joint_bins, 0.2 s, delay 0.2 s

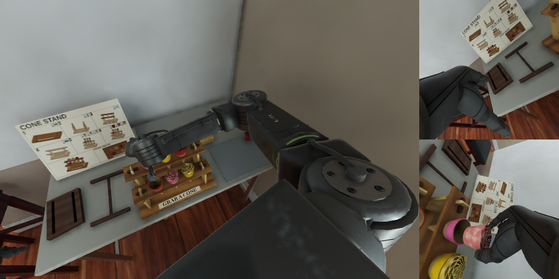R joints 69 29 -93 110 20 -71 31, 530 -31 277, 44 -36 -82, 63 78 0, 30, tips 13 12 105, 13 71 106, 5 37 58, -8 34 52, -18 33 47. L joints -32 56 19 134 40 -64 30, 377 351 262, 0 0 -100, -100 0 0, 81, tips 13 10 103, 18 -89 104, 3 -89 105, -11 -90 102, -24 -88 86. Torso joints 931. Base. Head -34 52. Camera 116 -40 775, 51 -35 -78, -57 -82 0

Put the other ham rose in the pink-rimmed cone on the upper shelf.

128 127 128 127 128 128 128 83 128 128 128 128 128 128 128 128 128 128 128 128 128 128 128 128 128 128 127 129 128 128 255 128 128 128 128 128 128 128 128 128 128 128 128 128 128 128 128 128 128 128 128 128
